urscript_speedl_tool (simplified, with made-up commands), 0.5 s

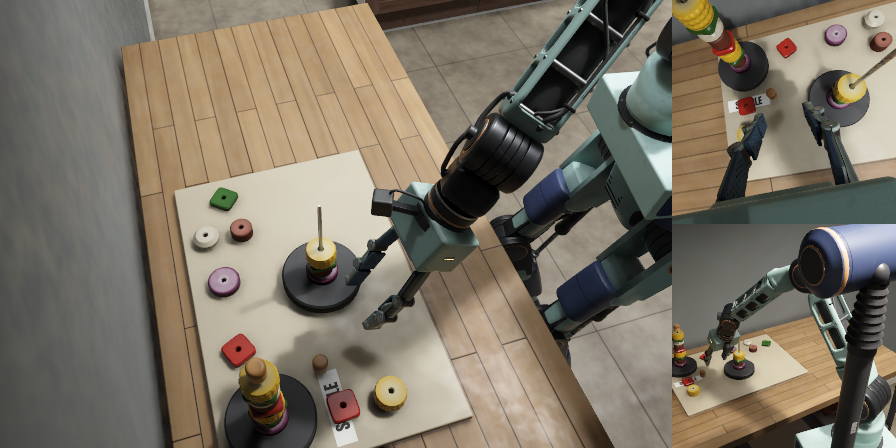R 45 704 376, -47 87 -15, -33 -1 94, 60. Base. Camera 844, 0 82 58, 100 0 0

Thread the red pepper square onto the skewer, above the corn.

speedl(in_tool([0.026, -0.163, 0.111, 0.01, 0.00, 0.01]), a=5)
rq_move(144)
set_base([0.000, 0.000, 0.000])
